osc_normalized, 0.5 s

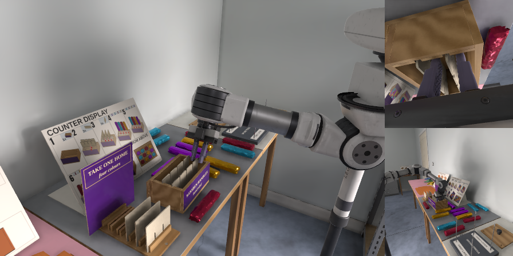R 612 -318 101, 22 44 -87, -90 45 0, 22. Base. Camera 641 597 633, -1 -91 -40, -100 -1 3

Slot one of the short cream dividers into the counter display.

[0.028, 0.039, 0.164, -0.027, 0.008, -0.007, 0.55, 0.000, 0.000, 0.000]
